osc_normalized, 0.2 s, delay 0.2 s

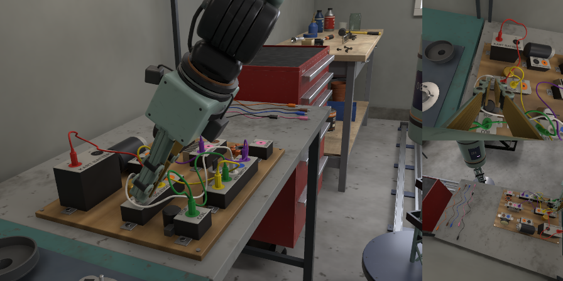R 1012 383 81, 43 -35 -83, -60 -80 2, 11. Base. Camera 1008 1031 397, -17 -92 -34, -98 20 -5

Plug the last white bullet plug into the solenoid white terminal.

[0.000, 0.001, -0.008, 0.000, 0.000, 0.000, 1.00, 0.000, 0.000, 0.000]
